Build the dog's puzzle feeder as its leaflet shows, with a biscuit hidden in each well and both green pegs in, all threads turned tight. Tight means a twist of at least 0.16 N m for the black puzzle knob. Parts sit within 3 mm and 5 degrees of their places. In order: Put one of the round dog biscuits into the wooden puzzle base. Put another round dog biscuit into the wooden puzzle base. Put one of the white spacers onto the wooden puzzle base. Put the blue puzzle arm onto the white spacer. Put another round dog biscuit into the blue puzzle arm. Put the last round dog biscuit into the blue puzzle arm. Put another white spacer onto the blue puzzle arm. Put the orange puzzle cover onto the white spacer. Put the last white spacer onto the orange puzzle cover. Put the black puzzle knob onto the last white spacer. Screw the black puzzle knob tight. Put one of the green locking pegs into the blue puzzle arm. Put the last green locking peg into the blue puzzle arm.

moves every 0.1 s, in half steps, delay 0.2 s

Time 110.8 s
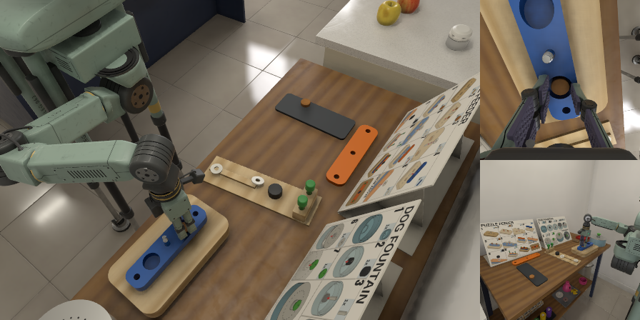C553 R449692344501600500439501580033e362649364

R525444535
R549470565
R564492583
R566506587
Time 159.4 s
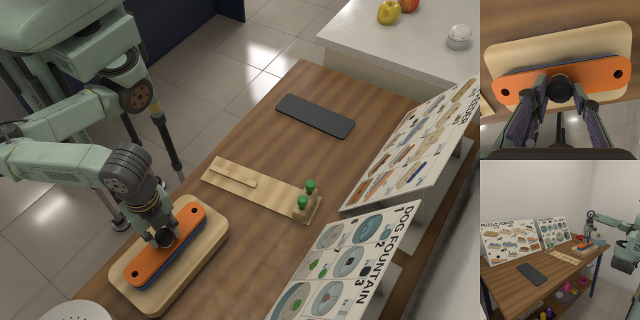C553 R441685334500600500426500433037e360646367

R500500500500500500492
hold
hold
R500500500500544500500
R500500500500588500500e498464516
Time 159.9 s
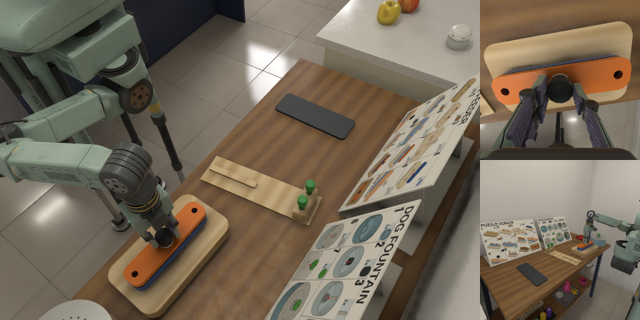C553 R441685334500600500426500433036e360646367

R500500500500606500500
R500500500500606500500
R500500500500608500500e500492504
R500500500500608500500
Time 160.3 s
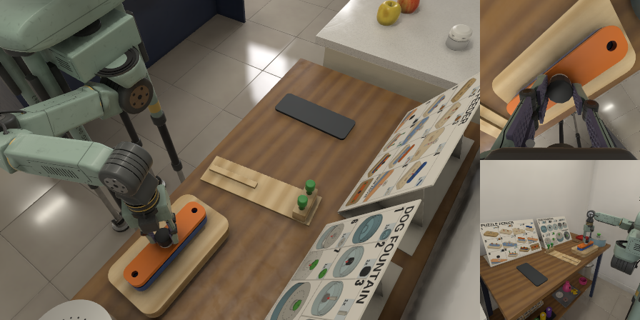C553 R441685334500600500401500487036e359640369

R500500500500610500500e500502498
R500500500500608500500e498498502
R500500500500608500500e500506498
R498500500500610500500e500498502
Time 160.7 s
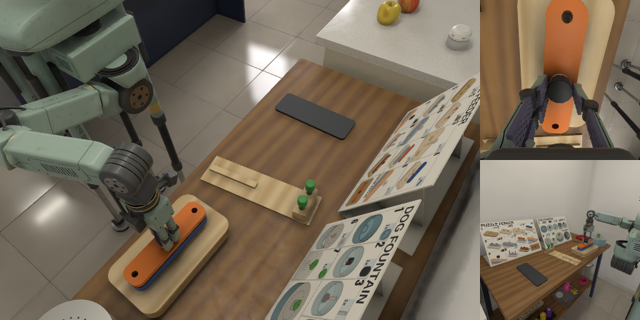C553 R441685334500600500421500561036e359638370

R498500500500608500500e500508496
R498500500500610500500
R500500502500610500500e500498500
R500500502500608502500e500500500
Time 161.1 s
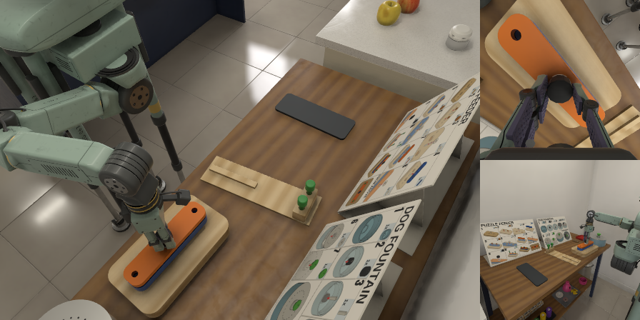C553 R441685334500600500489500599036e359639370

R500500502500608502500e500504498
R498500502500606500500e500500500
R500500502500610500500e500504498
R500500502500608502500e500500500
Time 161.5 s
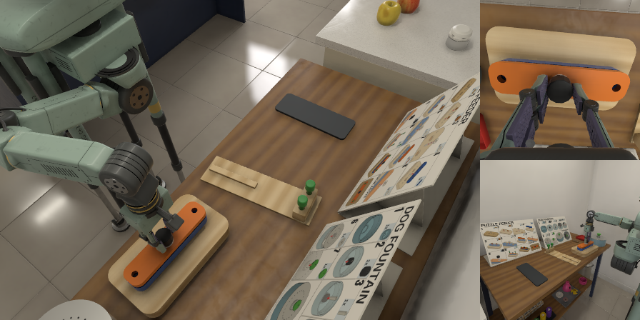C553 R441685334500600500564500577036e359638370

R500500502500610500500e502504498
R500500502500608500500e500500500
R500500502500608500500e502492502
R500500502500606500500e502498500
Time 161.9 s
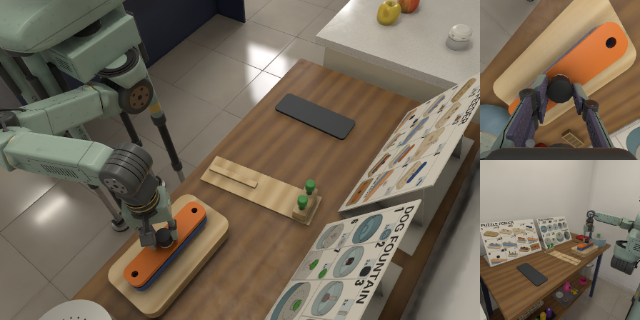C553 R441685334500600499600500508036e359639370

R502500502500608500500e502498500
R502500502500608500500e500504498
R502500502500608500500e500500500
R502500502500600500500e500508496
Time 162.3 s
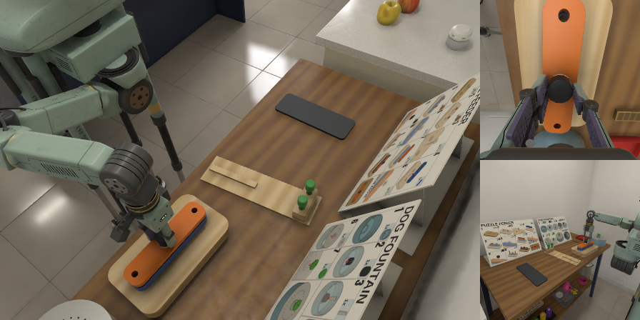C553 R441685334500600499575500434036e359638370

R502500500500578498500
R502500500500548498511
R502500500500522500500
hold
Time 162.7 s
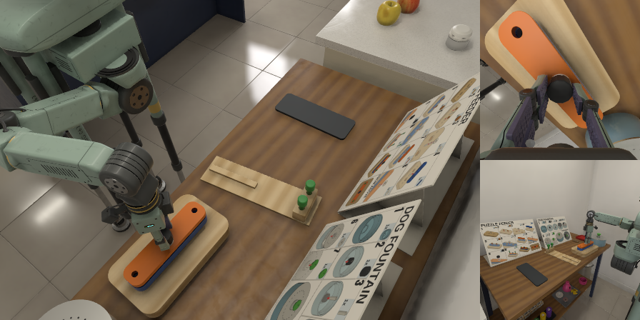C553 R441685334500600500522500402036e359639370

hold
R500500500500492500500
R500500500500456500500
R500500500500414500500
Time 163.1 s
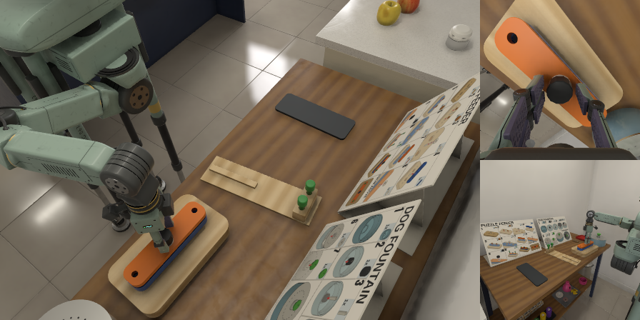C553 R441685334499600500516500401047e360638370

R500500500500394500500e500544480
R500500502500390500500
R502502500500392500500e500514494
R502500500500390500500e502502498
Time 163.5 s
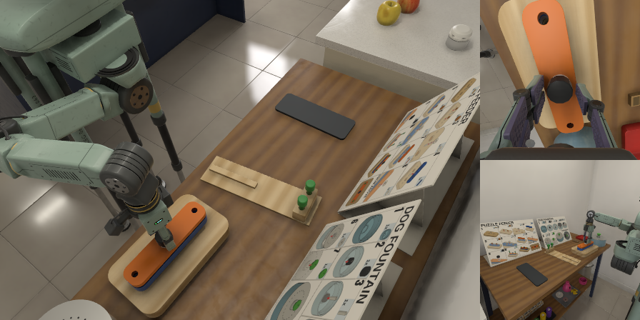C553 R441685334500600500570500429047e360643368

R500500500500392500500e500496502
R500500500500390500500e502498500
R500500500500392502500e500504498
R500500502500392500500e500498500
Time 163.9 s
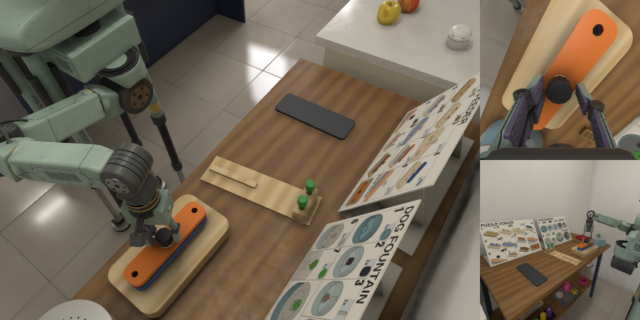C553 R441685334500600500600500501047e360645367

R500500502500390500500
R498500500500390500500e500496502
R500502500500392500500e500498502
R498500500500390500500e500496502
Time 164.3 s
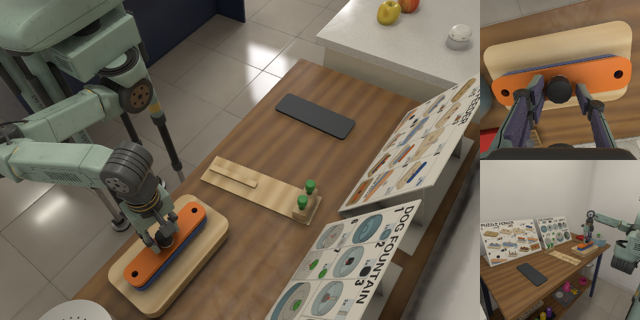C553 R441685334500600500568500573047e360646367

R500500500500390500500e500500500
R500500500500390500500e502502498
R500500500500390500500e502498500
R500500500500392502500
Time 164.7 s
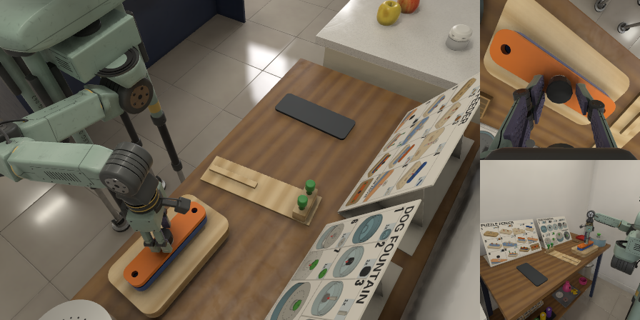C553 R441685334500600500494500600047e359645367

R498498500500390502500e500494502
R500500500500390500500e500498500
R498500500500392500500e498496502
R500502500500392500500e500500500
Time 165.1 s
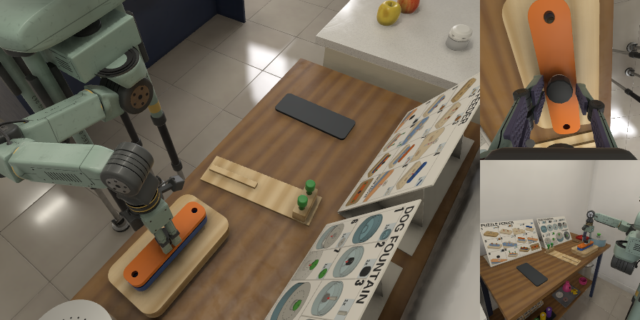C553 R441685334500600500424500565047e360646367

R500500498500390500500e502504498
R500498500500390500500e502498500
R500500500500392500500
R500500500500398500482e502508496
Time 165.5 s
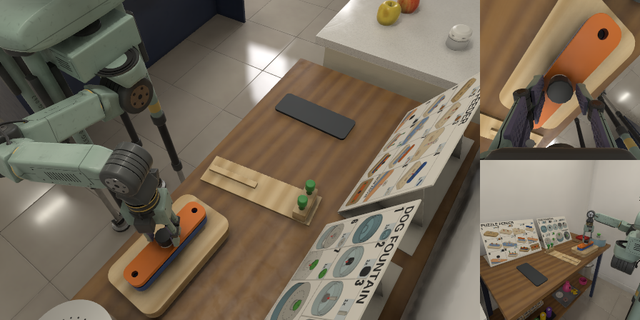C553 R441685334500600500401500490047e360646367

R500502498500430500500
R500500500500468500500
R500498500500488500500
hold
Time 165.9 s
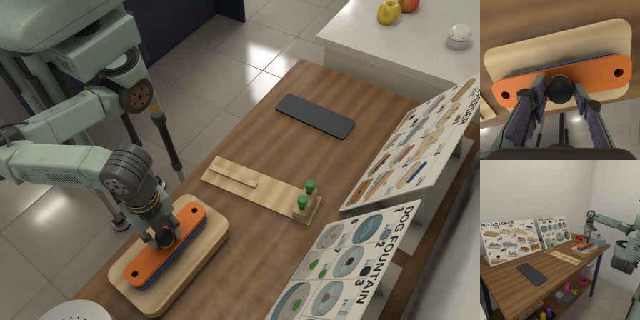C553 R441685334500600500424500435037e360647366

hold
R500498500500502500492
hold
R500498500500524500500e500484506
R500498500500566500500
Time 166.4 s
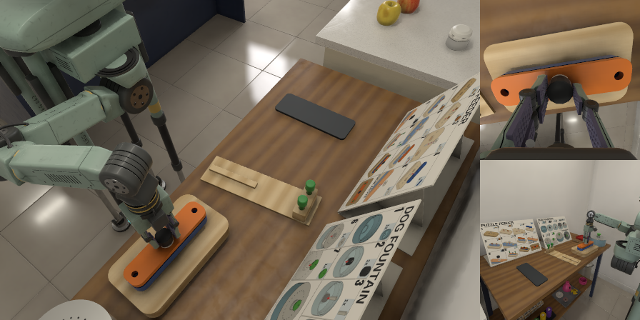C553 R441685334500600500426500433036e360648366

R500498500500598500500
R500498500500608500500
R500498502500608500500e500458520
R500498502500608500500e500478510
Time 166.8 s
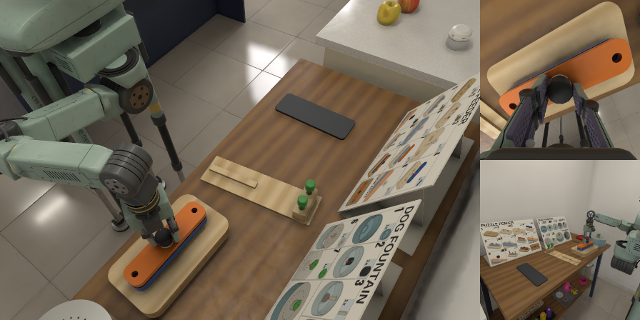C553 R441685334500600500405500468036e359643368

R500498502500608500500e500490504
R500498502500606500500e500504498
R500498502500608500500e500500500
R500498502500608500500e500504498
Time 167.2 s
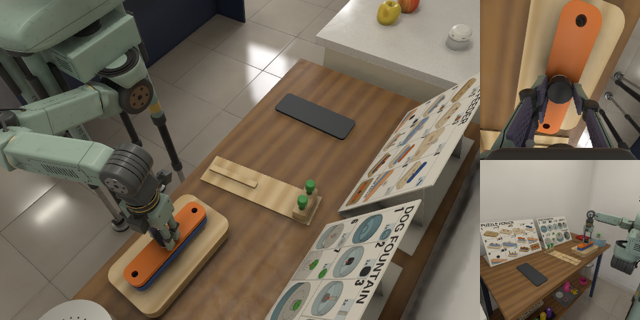C553 R441685334500600500411500545036e359638370

R500498502500608500500e500500500
R500498502500606500500e500496502
R500498502500608500500e498498502
R500498502500608500500e500500500
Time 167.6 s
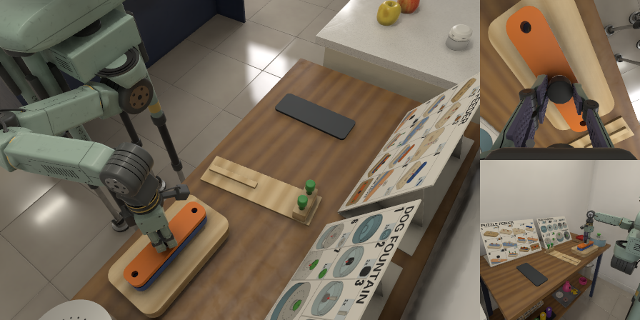C553 R441685334500600500470500595036e359639370

R500498502500608500500e500504498
R500498502500608500500e500502498
R500498502500608500500e500502498
R500498502500608500500
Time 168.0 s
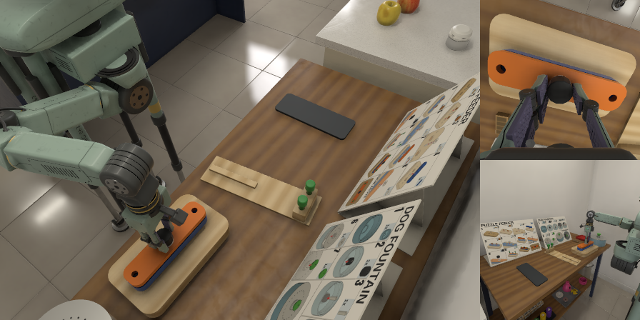C553 R441685334500600500547500588036e359639370

R500498502500608500500e500502500
R500498502500610500500e500502500
R502498502500606500500e502506496
R502498502500606500500e502498500
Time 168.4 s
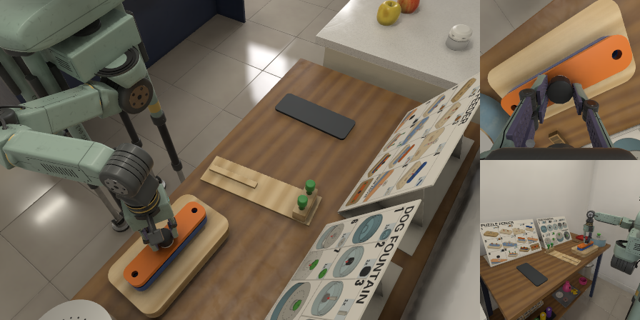C553 R441685334500600500596500527036e359638370

R500498502500608500500e502506496
R500498500500608500500e500498500
R500498500500608500500e502504496
R500498500500606500500
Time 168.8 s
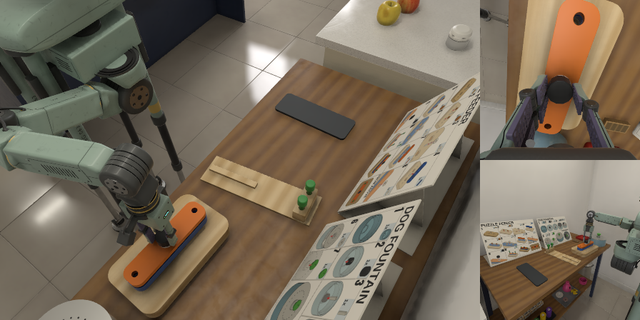C553 R441685334500600500587500451036e359639370

R500498500500592500500e502492504
R500498500500562500500e502508496
R500498500500534500510e502518490
R500498500500514500500
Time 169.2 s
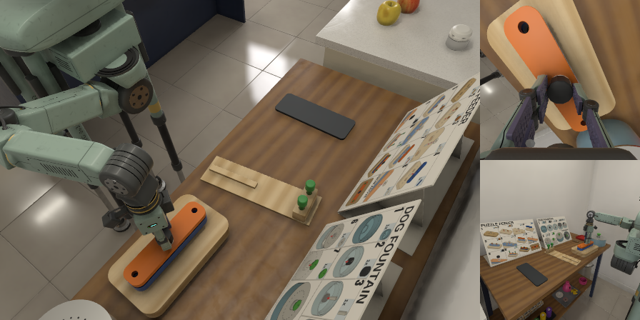C553 R441685334500600500531500405036e359638371

hold
hold
hold
hold
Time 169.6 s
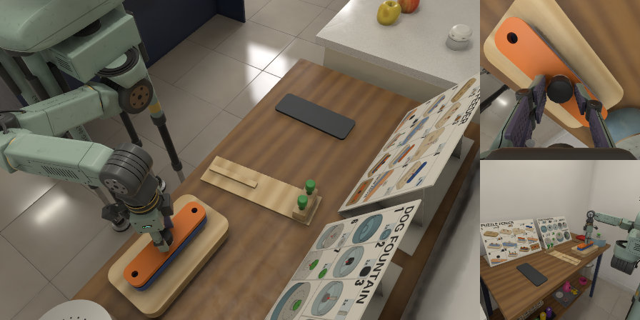C553 R441685334500600500515500401046e359640370

R500500500500476500500
R502500500500434500500
R502502502500402500500
R500502500500390500500
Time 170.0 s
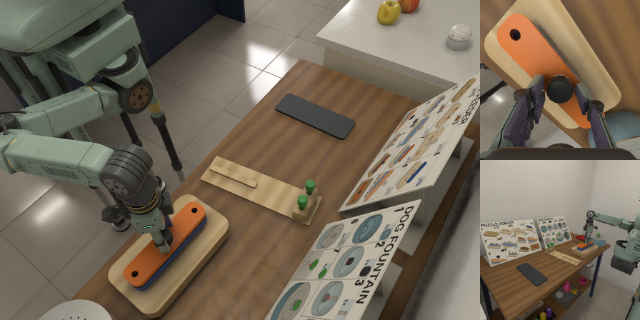C553 R441685334500600500528500404046e359640369

R500500500500390500500e502512494
R500500500500392500500
R500500502500392500500e500496502
R500500500500392500500e500496502
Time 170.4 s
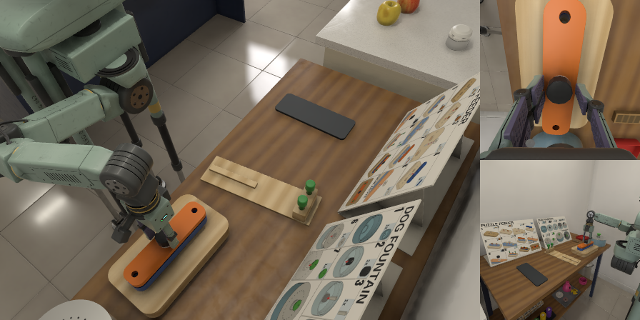C553 R441685334500600500588500453046e360646367

R500498500500388500500e502496500
R500500500500392500500e500498500
R500502500500390500500
R500500502500390500500e500496502
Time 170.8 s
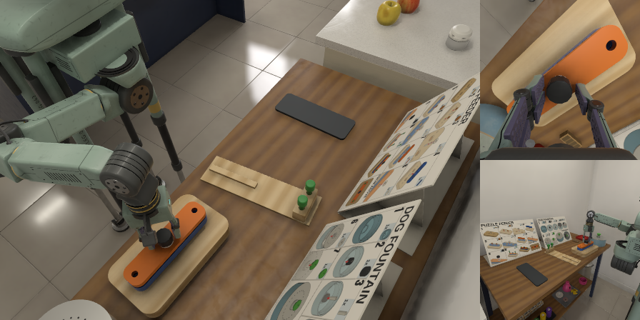C553 R441685334500600500595500531046e360646367

R500500500500392500500
R498498500498390500500e498492504
R500502500500388500500e498498502
R500500500500392500500e500500500
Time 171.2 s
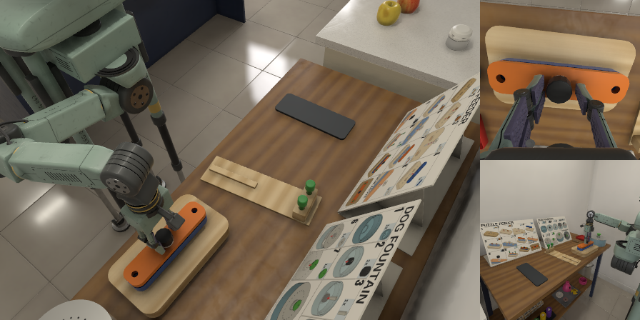C553 R441685334500600500543500590046e360646367

R500500500500392500500e500500500
R498500500500392500500
R498500500500390500500e500496502
R500500500500392500500
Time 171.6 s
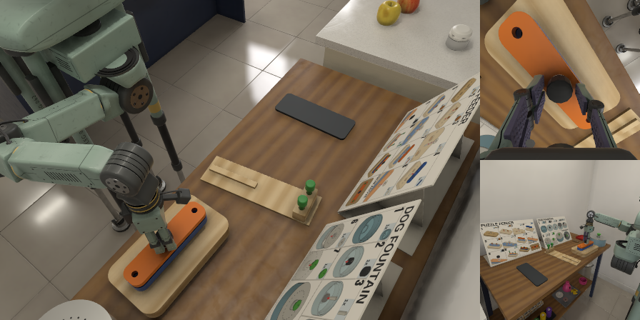C553 R441685334500600500465500594046e360646367

R500498500500390502500e502492502
R500502500500390500500e502498500
R500500500500392500500e500498500
R500500500500392500500e500498500
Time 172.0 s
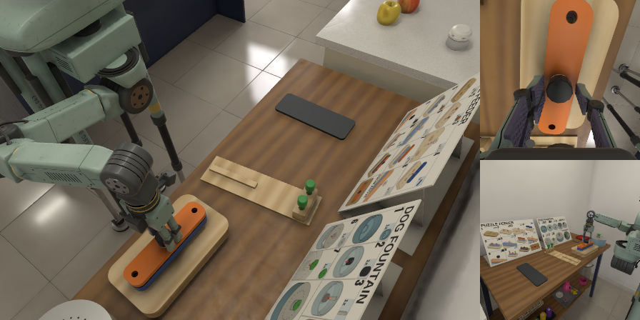C553 R441685334500600500408500539046e360646367

R500500498500392500500e502504498
R500500500500392500500e500496502
R500500500500412500483
R500498500500448500500
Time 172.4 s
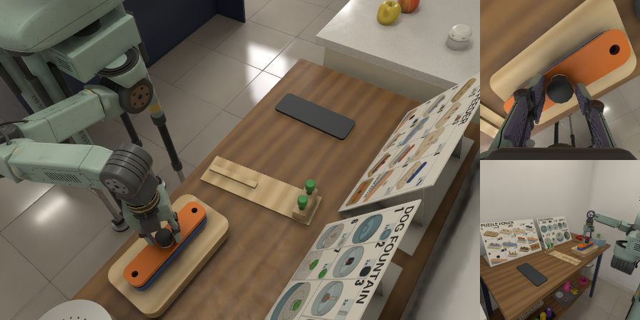C553 R441685334500600500408500461046e359646367

R500502500500480500500
R500500500
hold
R500500500500500500500
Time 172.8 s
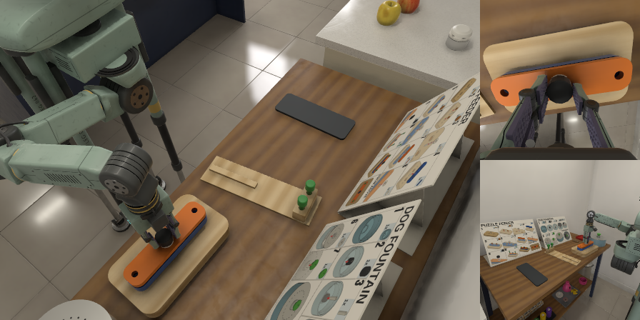C553 R441685334500600500426500433037e360647366

R500500500500500500492
hold
hold
R500500500500544500500e500480508
R500500502500588500500
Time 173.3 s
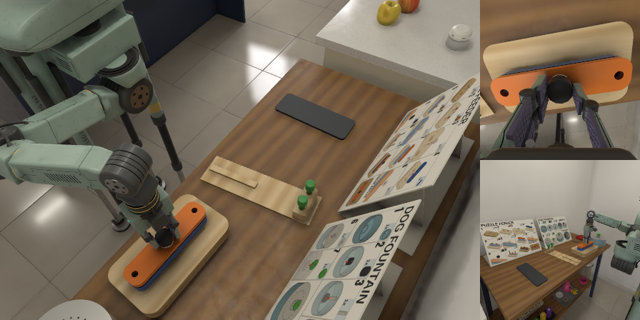C553 R441685334500600500426500433036e359647366

R500500502500608500500
R500500502500608500500e502458518
R500500502500606500500e502474512
R500500502500608500500e500492504
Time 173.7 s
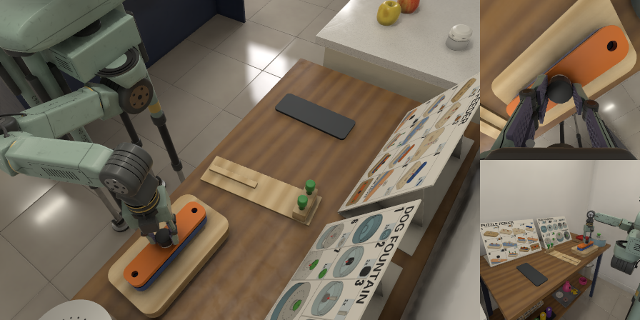C553 R441685334500600500401500487036e359642369

R500500502500608500500e500504498
R500500502500610500500e502500498
R500500502500608500500e500504498
R500500502500608500500e498502500
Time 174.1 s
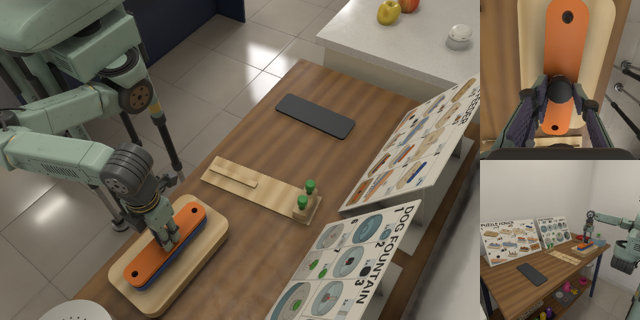C553 R441685334500600500421500562036e359638370

R500500502500606500500e500494504
R500500502500606500500e500498500
R500500502500608500500e500500500
R500500502500608500500e498506498
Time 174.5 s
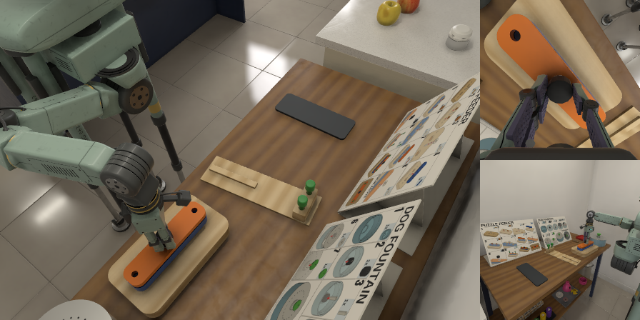C553 R441685334500600500489500599036e359638370

R500500502500608500500e500500500
R500500502500608500500e498506498
R500500502500610500500e500500500
R500500502500608500500e500504498
